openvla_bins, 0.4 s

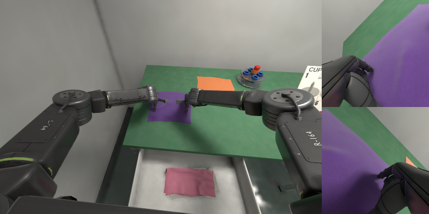R 154 -9 763, -1 64 77, 7 -77 63, 61, tips 12 -10 103, 13 90 104, 5 37 62, -8 34 56, -18 33 50. L -32 -18 772, 0 63 77, -7 77 -63, 61, tips 12 11 103, 12 -89 104, 5 -36 63, -8 -33 56, -18 -33 50. Base. Head 5 50. Camera 1440, 0 -64 -77

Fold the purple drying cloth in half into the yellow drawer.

128 128 128 128 128 128 145 129 139 129 128 119 130 128 128 128 128 128 128 128 128 128 128 128 128 128 128 128 142 128 116 129 128 135 129 128 128 128 128 128 128 128 128 128 128 128 128 128 128
